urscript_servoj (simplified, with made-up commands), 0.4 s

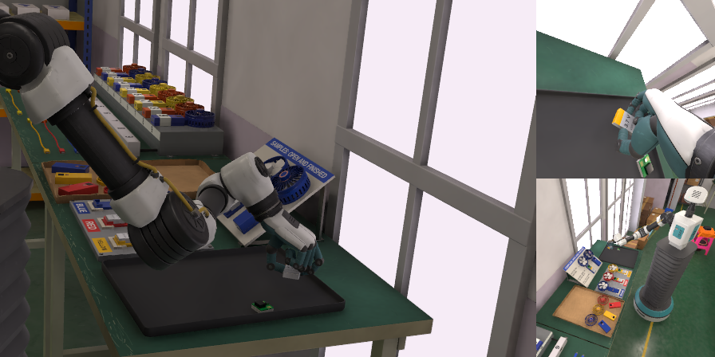R joints 1 40 88 2 -90 91, 358 -577 40, 1 0 -100, -3 -100 0, 15, tips 17 25 106, 18 67 108, 7 43 68, -9 40 60, -21 40 54. Torso joints 454. Base. Camera -1059 -643 645, 96 9 -28, 12 -99 9
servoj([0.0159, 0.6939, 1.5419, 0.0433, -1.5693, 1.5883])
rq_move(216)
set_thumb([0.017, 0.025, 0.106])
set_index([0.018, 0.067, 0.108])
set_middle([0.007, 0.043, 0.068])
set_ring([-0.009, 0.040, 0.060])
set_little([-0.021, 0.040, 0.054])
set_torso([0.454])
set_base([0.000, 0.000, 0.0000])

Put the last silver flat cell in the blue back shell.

servoj([0.1961, 0.5915, 1.4678, -0.0625, -1.7555, 1.6345])
rq_move(254)
set_thumb([0.017, 0.028, 0.105])
set_index([0.018, 0.061, 0.106])
set_middle([0.007, 0.043, 0.065])
set_ring([-0.009, 0.041, 0.057])
set_little([-0.021, 0.041, 0.052])
set_base([0.000, 0.000, -0.0001])
